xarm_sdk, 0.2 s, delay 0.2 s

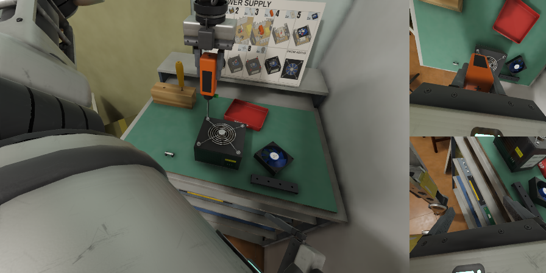R 230 -13 29, 16 76 -63, 86 21 47, 110. L 398 328 276, 0 1 -100, 49 -87 -1, 42. Base. Head 44 51. Camera 93 52 507, 46 44 -78, 69 -72 0
right.set_servo_cartesian([229.9, -13.3, 29.1, 143.3, -38.1, 128.2])
right.set_gripper_position(850)
left.set_servo_cartesian([397.8, 328.2, 275.8, -179.7, -0.2, 29.3])
left.set_gripper_position(323)
base.move(0.0, 0.0, 0.0)
head.move(43.9, 51.0)

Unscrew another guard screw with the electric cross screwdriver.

right.set_servo_cartesian([230.9, -12.7, 28.8, 143.4, -38.1, 128.2])
left.set_servo_cartesian([399.2, 328.5, 267.5, -180.1, 0.0, 29.4])
left.set_gripper_position(247)
base.move(-0.1, 0.1, 0.0)
head.move(43.8, 50.9)
